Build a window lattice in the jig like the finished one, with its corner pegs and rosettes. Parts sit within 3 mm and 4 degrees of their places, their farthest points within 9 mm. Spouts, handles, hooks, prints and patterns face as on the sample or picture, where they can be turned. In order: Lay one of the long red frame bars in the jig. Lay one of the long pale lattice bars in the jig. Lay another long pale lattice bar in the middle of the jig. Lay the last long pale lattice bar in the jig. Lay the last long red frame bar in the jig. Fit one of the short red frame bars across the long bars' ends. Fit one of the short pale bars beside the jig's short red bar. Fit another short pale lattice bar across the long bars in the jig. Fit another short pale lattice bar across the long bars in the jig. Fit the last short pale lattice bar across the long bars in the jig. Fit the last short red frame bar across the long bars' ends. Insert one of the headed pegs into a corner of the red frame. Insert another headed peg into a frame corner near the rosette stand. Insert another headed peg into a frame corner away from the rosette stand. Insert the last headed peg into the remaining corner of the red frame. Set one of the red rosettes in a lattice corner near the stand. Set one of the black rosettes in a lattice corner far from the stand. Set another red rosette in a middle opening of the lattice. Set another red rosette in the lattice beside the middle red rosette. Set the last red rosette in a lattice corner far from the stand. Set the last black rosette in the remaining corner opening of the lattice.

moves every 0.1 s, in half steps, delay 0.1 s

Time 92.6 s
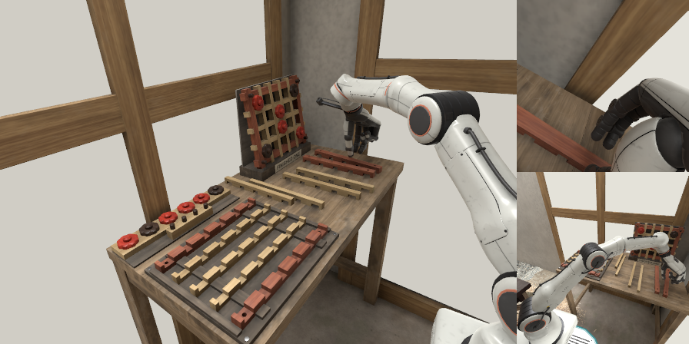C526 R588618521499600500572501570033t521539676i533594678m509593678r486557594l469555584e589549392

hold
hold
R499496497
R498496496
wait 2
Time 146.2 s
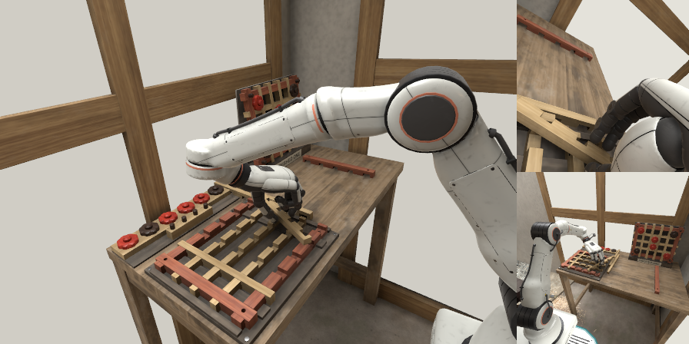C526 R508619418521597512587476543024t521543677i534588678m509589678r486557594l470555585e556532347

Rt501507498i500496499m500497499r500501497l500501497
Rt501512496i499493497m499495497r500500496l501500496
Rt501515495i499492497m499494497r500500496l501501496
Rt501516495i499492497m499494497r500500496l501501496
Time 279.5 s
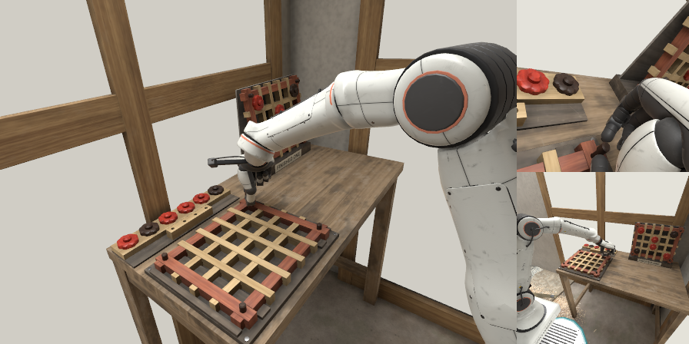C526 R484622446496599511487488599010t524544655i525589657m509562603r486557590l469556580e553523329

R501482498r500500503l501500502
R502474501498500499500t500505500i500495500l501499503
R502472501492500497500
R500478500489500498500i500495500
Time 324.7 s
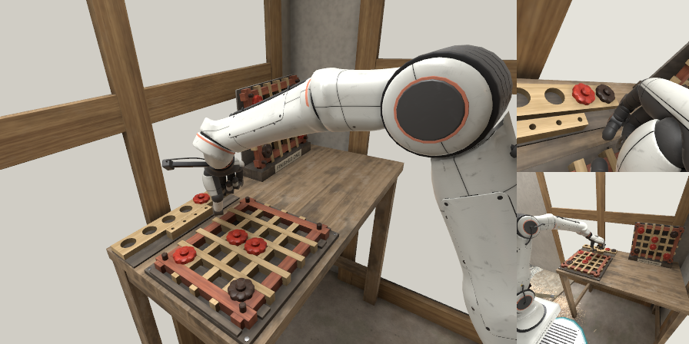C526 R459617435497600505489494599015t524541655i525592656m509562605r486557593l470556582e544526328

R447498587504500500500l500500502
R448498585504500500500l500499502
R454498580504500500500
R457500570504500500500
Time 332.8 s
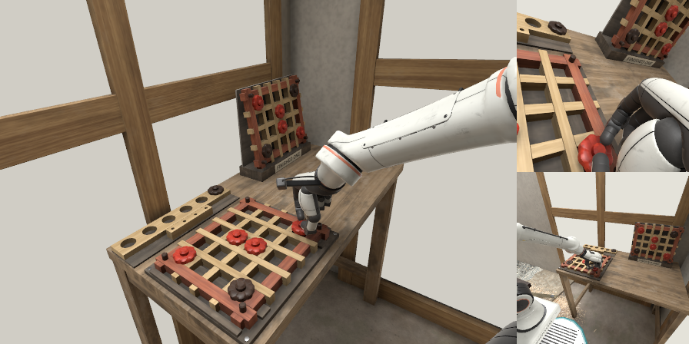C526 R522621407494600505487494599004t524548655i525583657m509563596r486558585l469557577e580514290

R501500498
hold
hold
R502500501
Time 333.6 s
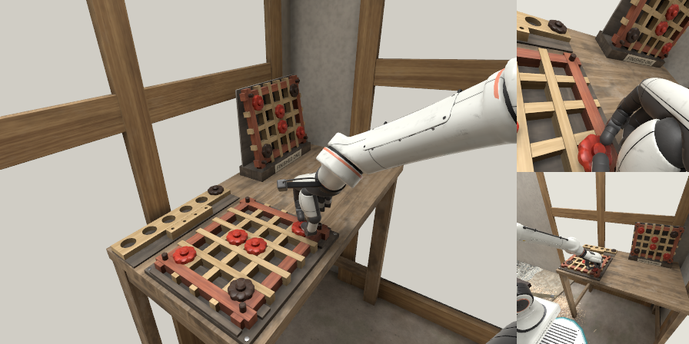C526 R522622407494600505487494599004t524548655i525583657m509563596r486558585l469557577e580514290

R501510498
R503512499
R503514499r499501499l501500499
R501514498t501504499m500500498r499501498
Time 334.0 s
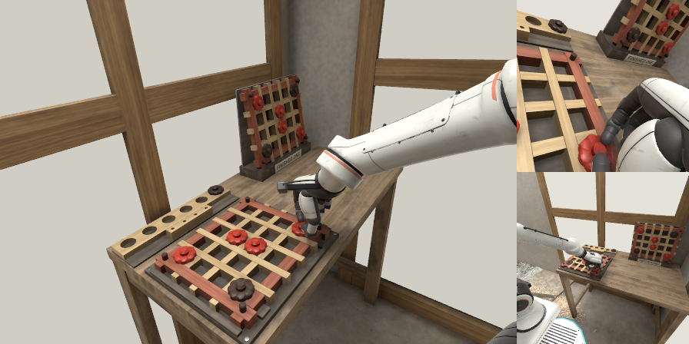C526 R522623407493600506487493599004t524547654i525583656m509563596r486559585l469557577e579514290

R501514498t501505499i501496499m500500497r500501497l501501498
Rm500500496r500501497l500501497
Rt501506499i501495499m500501496r500501497l500501497
Rt500504499i500496499m500501498
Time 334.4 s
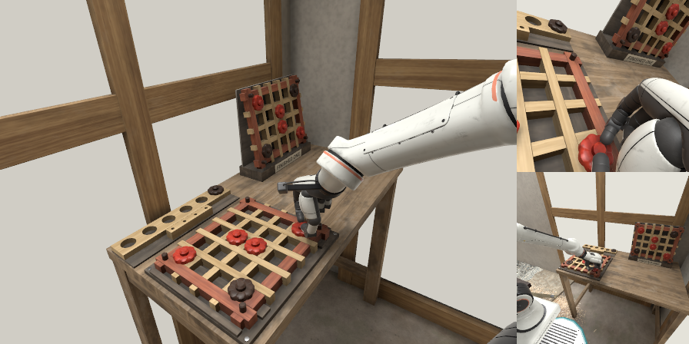C526 R522623407493600506487493599005t524547654i526583656m509563591r486560581l469559574e579514290

R501508498t500501500i500499500m500500501r500500501l500500501
R501502498t500499500i500501500m500499503
R501498498t500498500
R500492500t500497500i500502500
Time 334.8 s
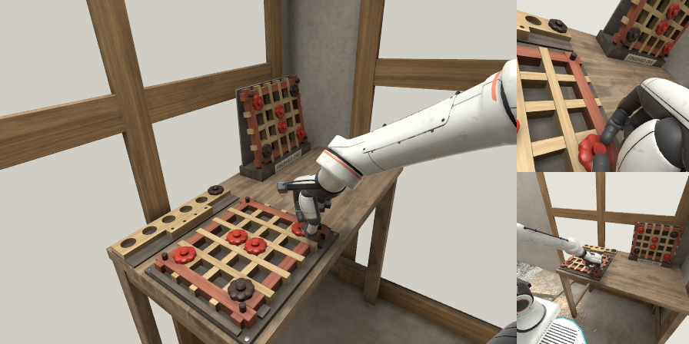C526 R522623406494600505487494599005t524547654i526584656m509563593r486560583l469559575e580514290

R498476503t500497500i500503500
R492464509t500495500i499507500m500500504r500498504l501498503
R470470528501500498500m500499508r500497505l501498504
R447486549i499505501m500500508r500497505l500499503
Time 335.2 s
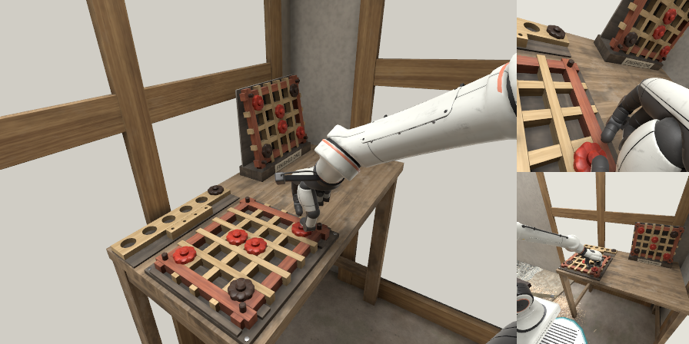C526 R519617409494600506487493599013t524542654i525590656m509562597r486558586l469557578e579514292

R432498566m500500507r500498504l500500502
R426500571501500498500r500500503l501500502
R423500572m500500503r500500503l501500502
R423498572t500500501r500500503l500500502
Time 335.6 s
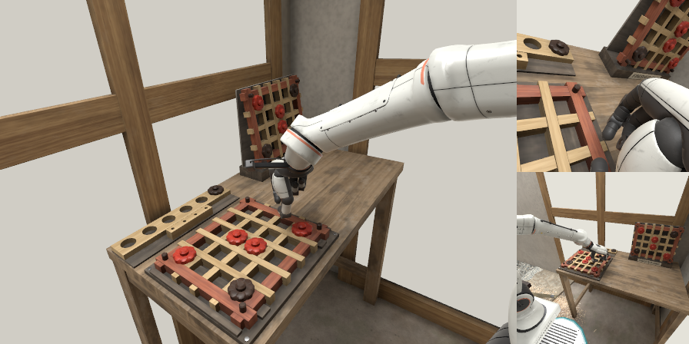C526 R503617425496600505487495599015t524540654i524592657m509562604r486556590l469557580e568515309

R425498573503502499500r500500503l500500502
R423498572r500501502l500500502
R423498572l501500502
R425496573503500499500
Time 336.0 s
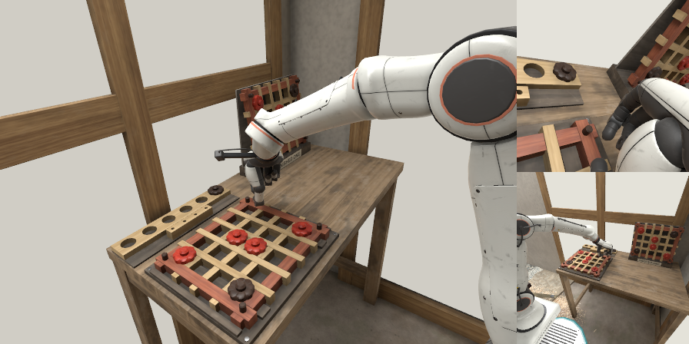C526 R485617443498600505488495599015t524540655i525593657m509562605r486557593l470557583e555521326

R425496573l501499501
R423498572l500499501
R425498573504500500500l500499501
R425498573
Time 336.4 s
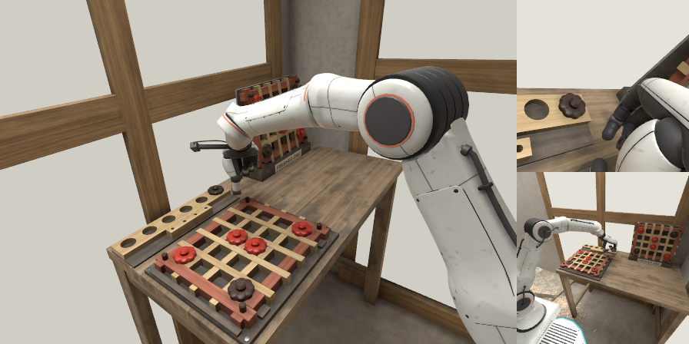C526 R470617457499600505488495599015t524540655i525593657m509562605r486557593l470556584e542534341

R430498565
R440500557
R458508540504500500500
R478520524
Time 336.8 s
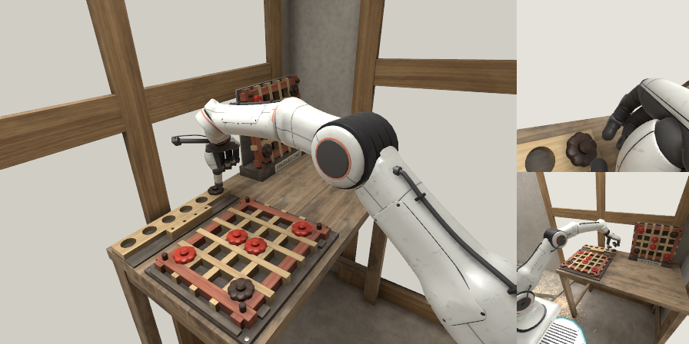C526 R457618470500600505488495599015t524540655i525593657m509562605r486557593l470555584e531550353

R491516511
hold
hold
hold
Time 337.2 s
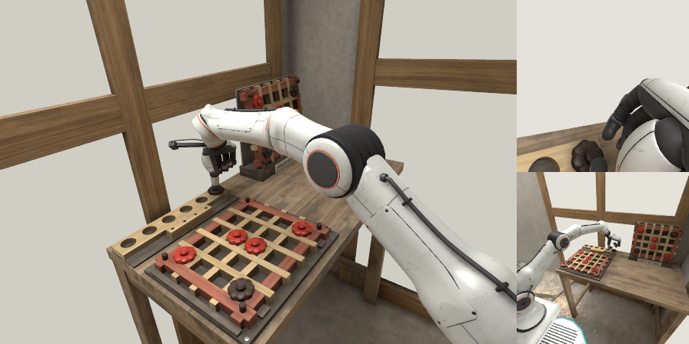C526 R456621471499600507488493599015t524540655i525593657m509562605r486557593l470555584e530552354

hold
R501496498
hold
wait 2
R501512498
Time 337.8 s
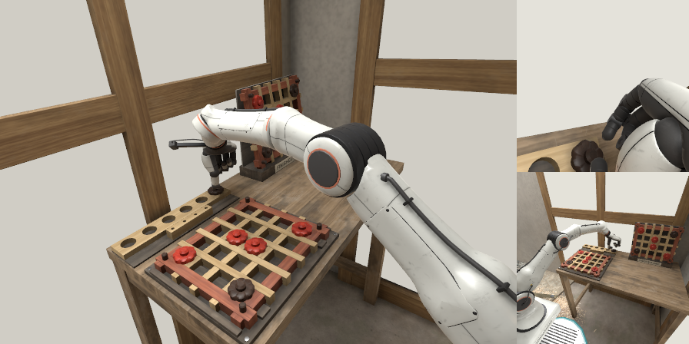C526 R456621471499600507488493599015t524540655i525593657m509562605r486557593l470555584e530552354

R502526497501502503500
R502532497
R503522499
R503510499
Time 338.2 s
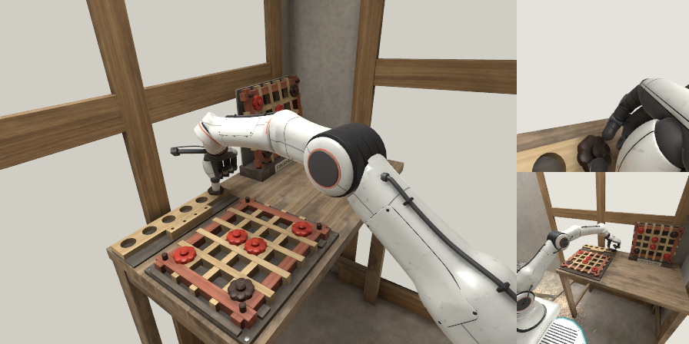C526 R456627471498600507489493599015t524541655i525593657m509562605r486557593l470555584e531552354

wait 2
Rt500502500i500497500
Rt500504500i500495500
Rt500504500i500494500
Rt500503500i501494499
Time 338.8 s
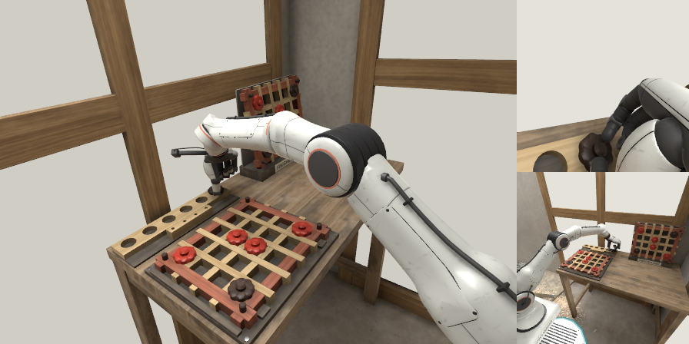C526 R456627471498600507489493599011t524543654i525589657m509562605r486557593l470555584e531552354

Rt500502500i501494499
Rt500502500i500499499
Rt500503500i500501500
Rt500503500
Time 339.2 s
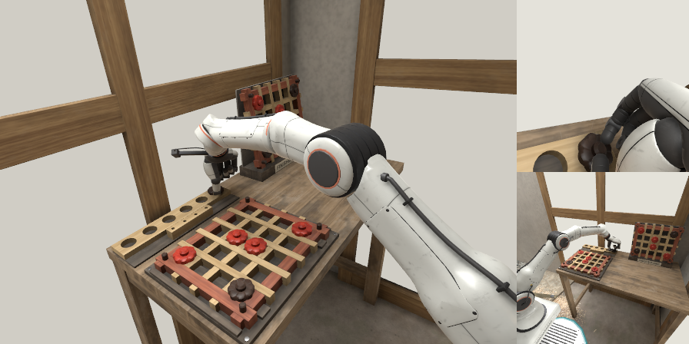C526 R456627471498600507489493599006t524547654i525586656m509562605r486557593l470555584e531552354

Rt500503500
Rt500499500i500499500
Rt500501499i500496498m500500498r500500498l501500499
Rm500499495r500500496l501501496
Rt501503499i501496499r500500496
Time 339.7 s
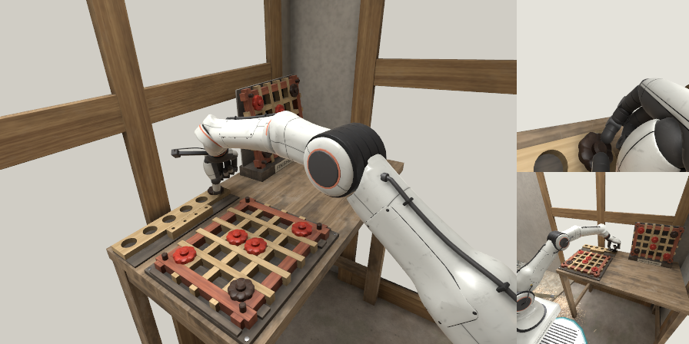C526 R456627471498600507489493599004t524548654i525585656m509562604r486557593l470555584e531552354

R501488498m500500495r500500496l501500496
R501478498t500501500i500499500m500500495r500500496l500500497
R501470498t500502500i500499500r500501497l500501497
R501464498m500501498r499501498
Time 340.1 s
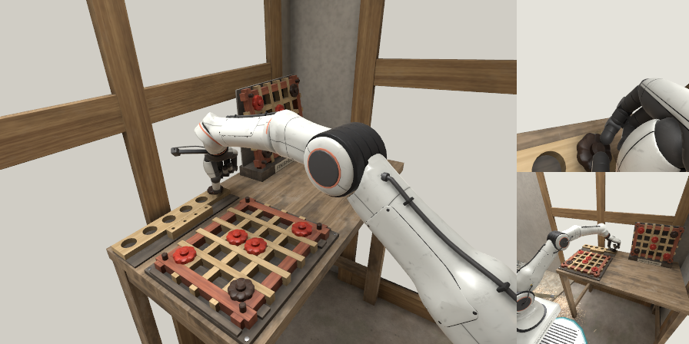C526 R456623471498600507489493599003t524548654i526584656m509561597r486557587l470557578e531551353

R502450497r499502499
R506440490i500498499
R527452470499498502500
R546474446t500502499
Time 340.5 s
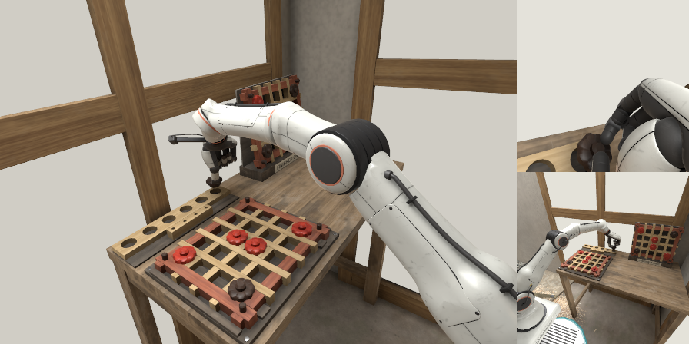C526 R458613468498600507488493599003t524549654i525584656m509562596r486559586l470557577e534546350

R560486432501500503500
R565494425500500504500i500497499r500500499
R570498421498500503500t501503499m500500498r500501498l500500499
R572500418496500502500t501504499i501496499m500501497r500501497l500501497
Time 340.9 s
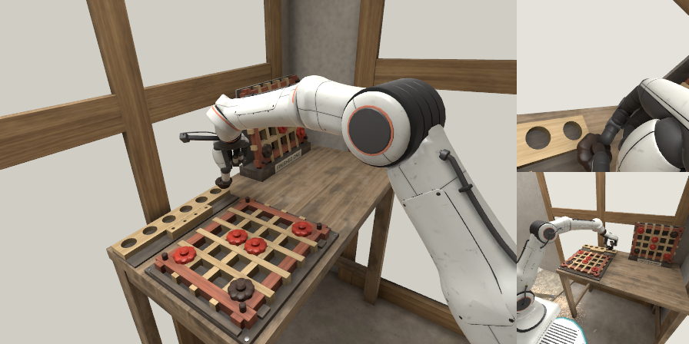C526 R472611452494600508488492599003t524549654i525584656m509563596r486559585l469557577e546528335

R570500417496500502500t501505498m500500496r500501496
R565502425i501495498m500501496l501501497
R548512443497500501500m500501497r500501497l500501498
R528528468t500506498m500501498l500501498
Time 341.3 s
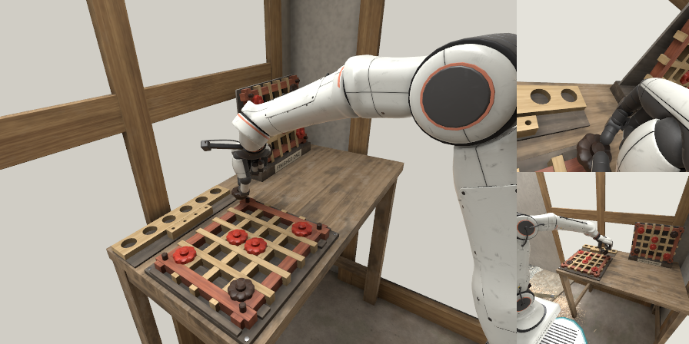C526 R484612437492599507488492599003t525549654i526584657m509563591r486559582l469559574e558519321

R513528487m500500498r499502498
R504514498
hold
Rt501504498i501496498
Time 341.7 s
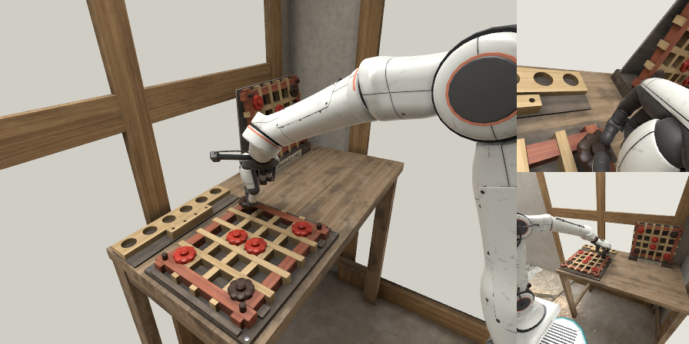C526 R486617435492599506488493599003t524549655i525584657m509564589r485561580l469559572e558519321

Rt501502499i500497499m500500503r500499502l501499502
R502502497498506499500m500499505r500498503l501498503
R505510496497516501500m500499505r500498504l501498504
R505512496499518502500m500499504r500499503
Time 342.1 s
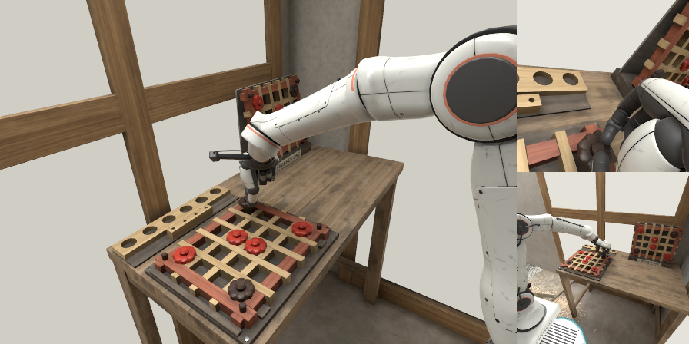C526 R486617434493600505492494599003t524549655i525584657m509563593r485560582l469558575e557519321

R504510498500510500500t500503498
R501508498i501496498m499500500l501500500
R501508498t501504498m500501498r500501499l501501499
R501508498t501503499i501497498r500501498
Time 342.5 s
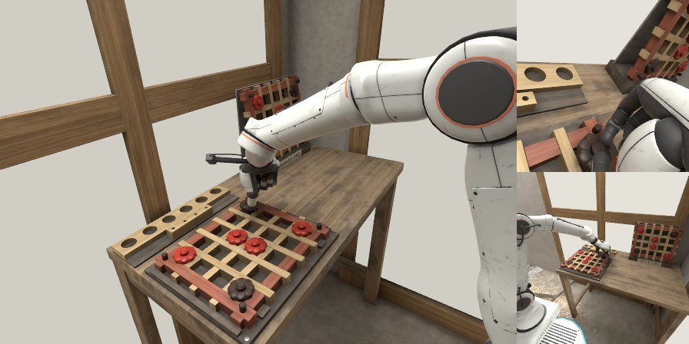C526 R487620434493600505498494600003t524549654i525584657m509563594r486559584l469557576e556520322

R501508498m501500500r500500499l501500500
R501508498m500499501
R501506498t500504499i500496499
R501506498m499500499r500500499l500501499
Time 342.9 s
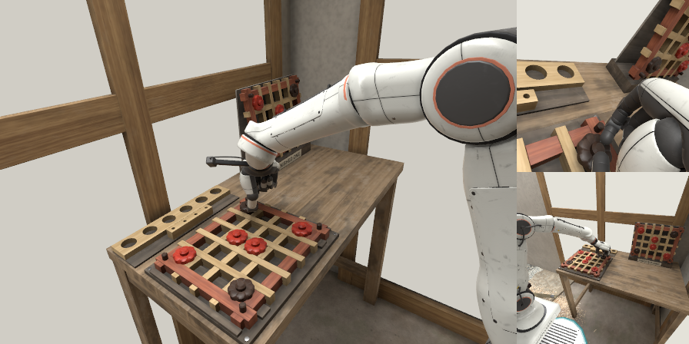C526 R487621434493600506498494600003t524549654i526584657m509562594r486559584l470557576e556520322

Rt501505498i501495498m500501497r500501498l500501498
Rr500501497
Rt501506498m500501497r500501497l500501498
Rm500501498
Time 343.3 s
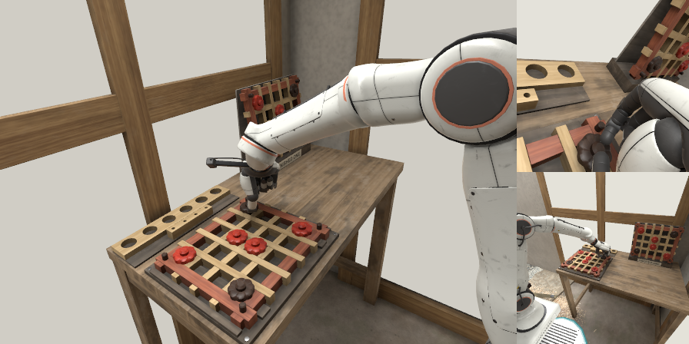C526 R487622434493600506498494600003t524549655i526584657m509564591r486560581l469559573e556520322

Rr499501498l500501499
R500502500
R500504500500498500500
R501508498
R503510499
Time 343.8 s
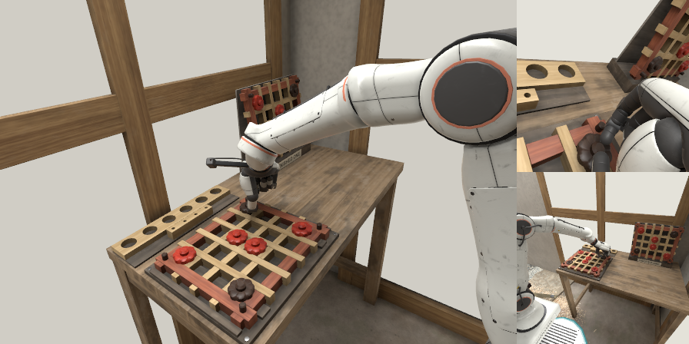C526 R487622434492600505497494600004t524549655i526584657m509564590r485561580l468560573e556520322

R503512499
R501514498
R501516498
R501518498
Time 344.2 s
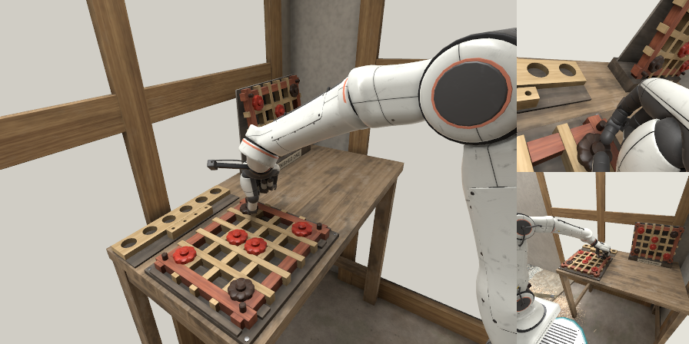C526 R487623434492600506497494600004t524549654i526584656m509564590r485561580l468560573e556520323

hold
hold
R501520498
R501524498
R501528498
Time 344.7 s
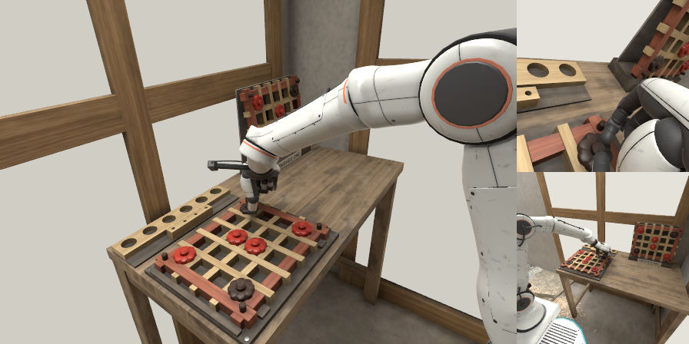C526 R487623434492599506497493600004t524549654i526584655m509564590r485561580l468560573e556520323

R501530498
R501530498
hold
hold
R501516498t500503500i500497500
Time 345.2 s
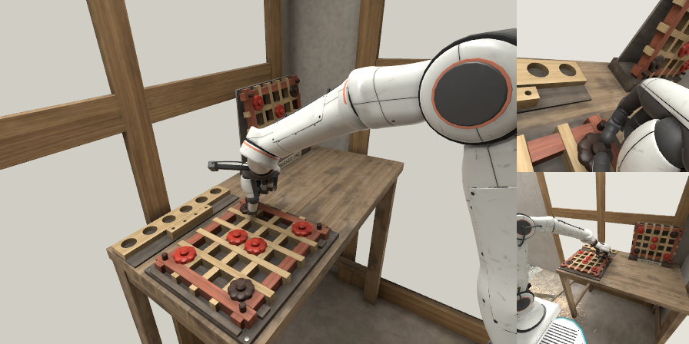C526 R487624434491599506497493600004t524548654i526584655m509564590r485561580l468560573e556520323

R501504498t500500501i500499500
R501500498t500499500i500501500
R501494498t500498500i500502500
R501480498t500497500i500503500
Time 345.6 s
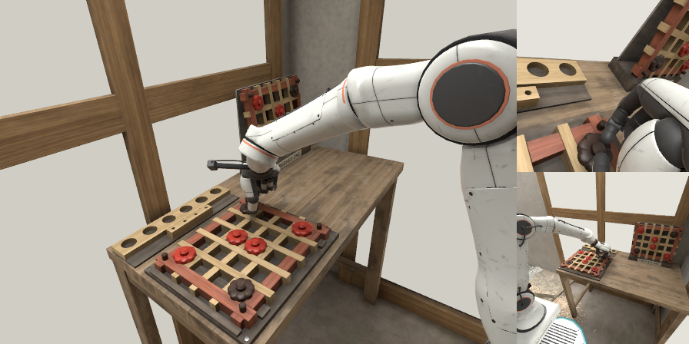C526 R487623434492600505497495600006t524547654i526585655m509564590r485561580l468560573e556520323

R501462498t500496500i499504500m500499502r500499501l500499501
R501450498t500495500i499506501m500499507r501496504l501497504
R501448498m500499508r501497509l502496506
R501452498m500500509r500500507l501499506
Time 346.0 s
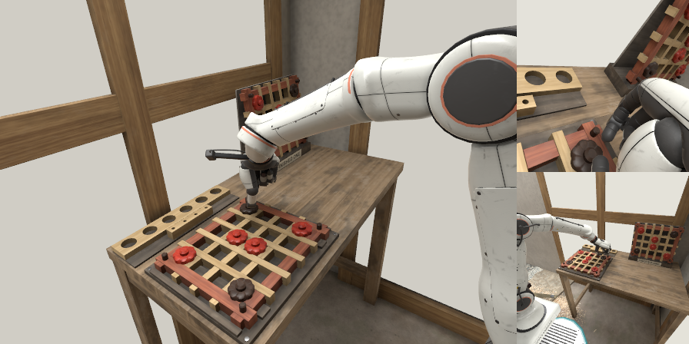C526 R487614434492600506497494600013t524542654i525591656m509563596r486557584l469557576e558519320

R501464498m500499508r500500504l501499503
R500478500i500501500m500499507r500500503l501500502
Rm500500503r500500503l501500502
Rm500500502r500500503l500500502
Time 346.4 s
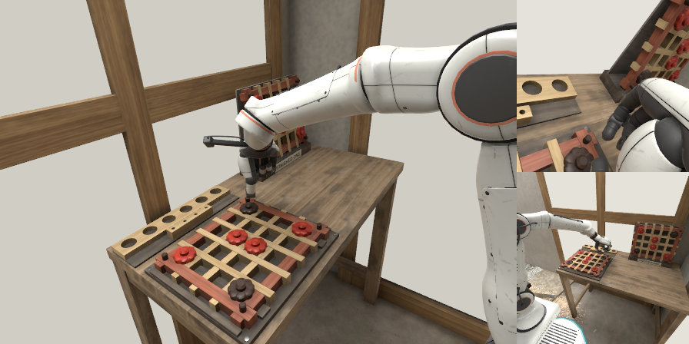C526 R487609434493600506497494600014t524541654i525592656m509562604r486558590l470556580e559518319

Rr500500503l500500502
Rr500500503l500500503
Rr500499502
Rt501498502i499502503
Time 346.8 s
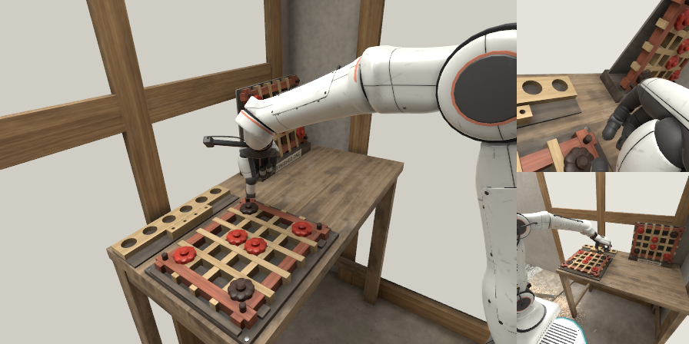C526 R487609434493600505497494600014t524541654i525593656m509562605r486558593l469556584e559518319

Rt501490512i497513514
Rt500471522i496534522
Rt499455519i498546516
Rt499457509i500538505l501499500
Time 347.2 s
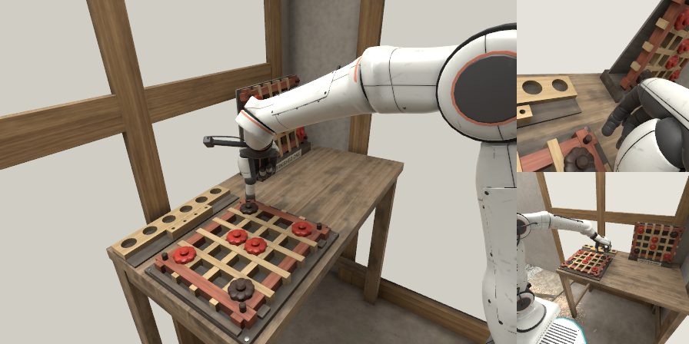C526 R487609434493600505497494600073t524505677i521635679m509562605r486557593l469556584e559518319

Rt498472500i501518499
Ri500508498
Rt498495499i500503499
hold
